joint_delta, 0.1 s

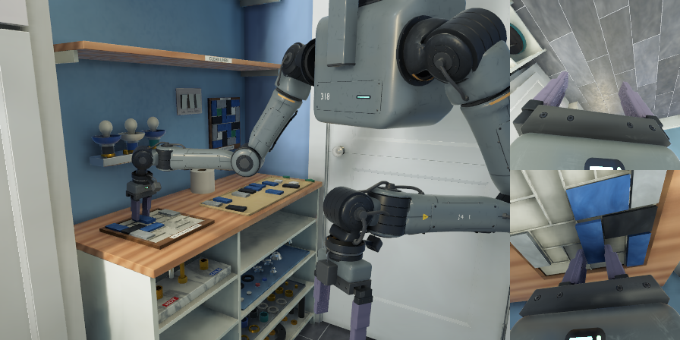R joints 18 19 36 70 -27 -87 46, 472 -597 43, 8 -13 -99, 85 52 0, 36. L joints -28 16 -16 131 12 -95 9, 268 218 55, 9 5 -99, 2 100 5, 94. Torso joints 535. Base. Camera 677 685 465, -45 -87 -21, -89 46 0

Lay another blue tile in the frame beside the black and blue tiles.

R497502496494501510498464 B500500500
